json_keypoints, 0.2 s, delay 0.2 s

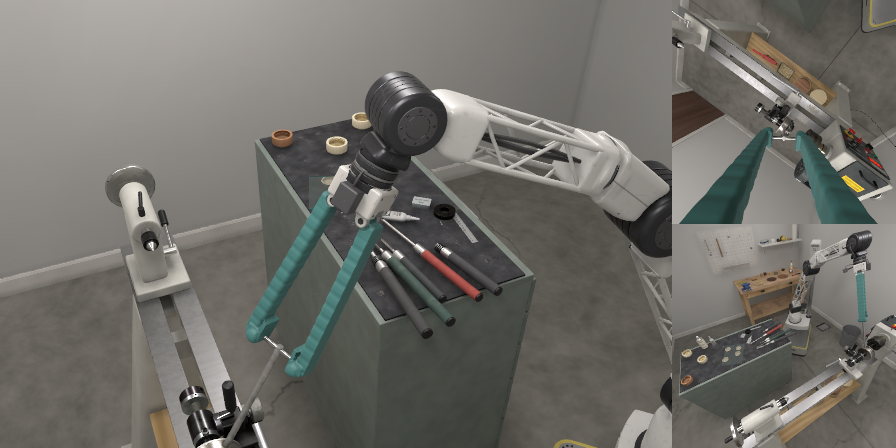R 839 598 469, 34 33 -88, -92 31 -24, 59. Camera 487 1253 1262, 29 -74 -60, -93 -36 -1
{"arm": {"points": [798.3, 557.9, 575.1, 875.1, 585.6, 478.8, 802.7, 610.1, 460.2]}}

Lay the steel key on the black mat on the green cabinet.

{"arm": {"points": [790.3, 549.8, 595.5, 863.4, 578.9, 498.5, 799.3, 600.6, 481.7]}}
